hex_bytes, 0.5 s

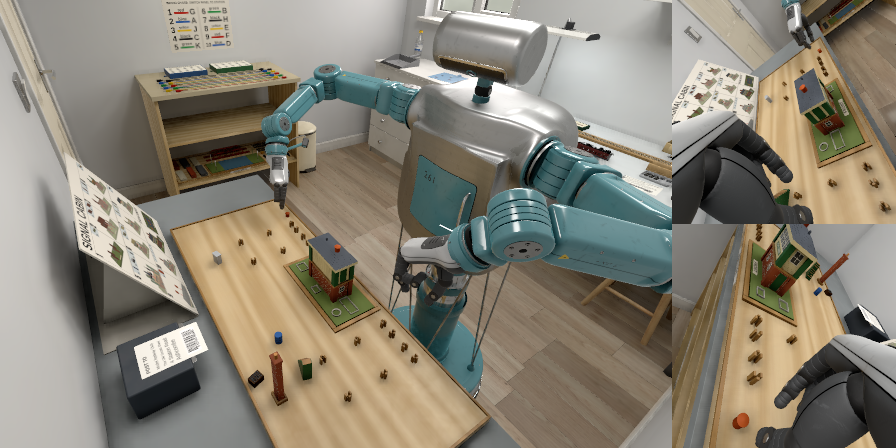R -136 610 938, 0 100 0, 6 0 -100, 12, tips 15 27 124, 15 66 125, 6 43 74. L 153 447 430, 0 100 0, 80 0 -60, 15, tips 15 -25 125, 15 -68 125, 7 -43 74. Base. Camera 680, 2 59 81, 100 -4 0

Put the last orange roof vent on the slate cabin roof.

8947F49C5800800800DE4800800800800800800800800800800800800800800800D6D800800800800800800800800800800800800
